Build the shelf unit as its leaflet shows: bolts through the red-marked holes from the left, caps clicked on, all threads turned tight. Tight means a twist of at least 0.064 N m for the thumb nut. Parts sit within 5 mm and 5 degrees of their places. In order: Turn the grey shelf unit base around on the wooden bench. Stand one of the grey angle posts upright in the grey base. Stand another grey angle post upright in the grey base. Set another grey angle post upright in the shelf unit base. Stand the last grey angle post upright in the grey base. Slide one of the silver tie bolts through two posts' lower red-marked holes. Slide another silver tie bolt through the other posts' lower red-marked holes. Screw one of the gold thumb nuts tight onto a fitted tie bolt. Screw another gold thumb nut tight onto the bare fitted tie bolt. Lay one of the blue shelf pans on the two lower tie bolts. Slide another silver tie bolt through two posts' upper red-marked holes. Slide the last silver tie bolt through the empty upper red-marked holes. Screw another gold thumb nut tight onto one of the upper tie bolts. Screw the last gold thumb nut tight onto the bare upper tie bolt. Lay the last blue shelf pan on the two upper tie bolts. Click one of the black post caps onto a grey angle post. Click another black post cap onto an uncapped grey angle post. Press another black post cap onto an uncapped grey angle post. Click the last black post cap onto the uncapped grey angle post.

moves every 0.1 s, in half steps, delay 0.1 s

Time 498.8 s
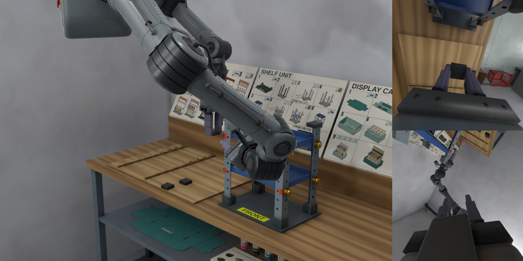C517 R523603581471500596430568478038e492541503 L517633695497600491425492435034e478521747

L579416483499502502500
L582420478504500500500
L586426473505500498500
L584436470508500497500
L578448469512498495500
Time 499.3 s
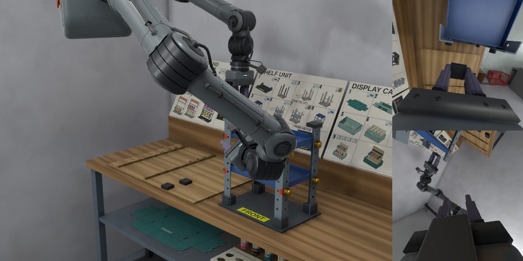C517 R523603581471500596430568478038e492541503 L542608689497600492424493435034e493507733

L560466473512498495500
L538482479508500497500
L519494490505500498500
hold
hold
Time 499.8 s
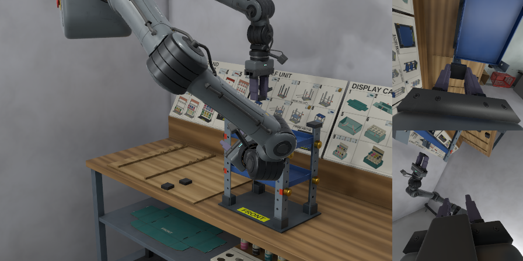C517 R523603581470500596430568478038e492541503 L554601684500600500424500434034e499504723

hold
L500506500493500501500
L502510501487500502500
L504514502483502502500
L503516499481502501500
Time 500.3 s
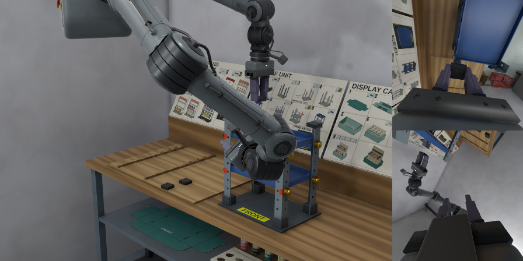C517 R523603581470500596430568478038e492541503 L554603684499600494424495435034e497506725

L503516499481502501500
L504516500481502501500
L504514500484500501500
L503512499486500501500
L500514500
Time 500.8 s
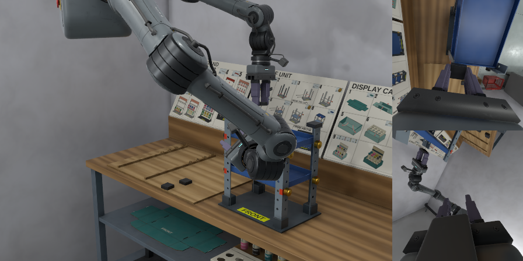C517 R523603581470500596430568478038e492541503 L555607684498598479424485437034e495510729

L502514501
L500512500
L498508499
L495504497
L492502494
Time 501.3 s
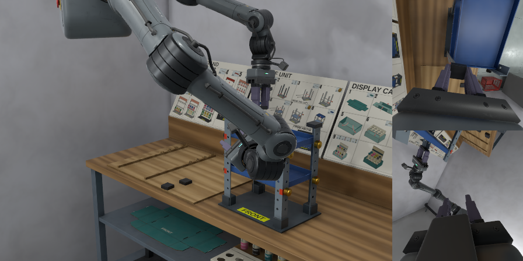C517 R523603581470500596430568478038e492541503 L555610684497597475424482438034e495512728

L494500494504500493500
L497502496509498487500
L499504497516496483500
L500502496516496483500
L503500495508496489500
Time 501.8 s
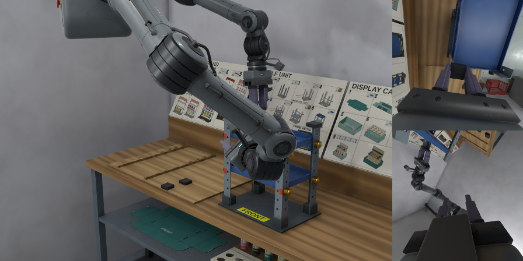C517 R523603581470500596430568478038e492541503 L554611683506598482424493436034e493512731

L507500495505498496500
L507502495507500504500
L506502497512500511500
L503504499517500516500
L503504499518500517500
